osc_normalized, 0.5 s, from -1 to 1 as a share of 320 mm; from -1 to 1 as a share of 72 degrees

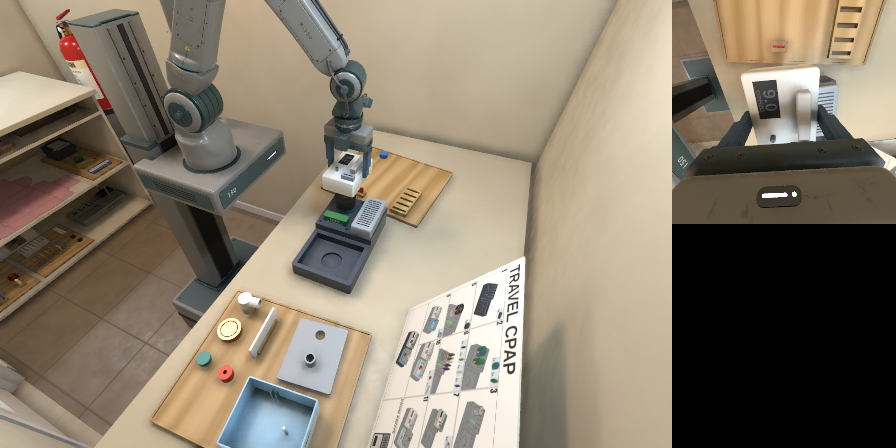R 461 78 174, 0 0 -100, 100 -3 0, 89. Base. Camera 749 -572 679, -32 63 -71, 90 43 -2

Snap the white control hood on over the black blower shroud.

[0.011, -0.124, -0.091, -0.002, 0.005, 0.029, -0.52, 0.000, 0.000, 0.000]
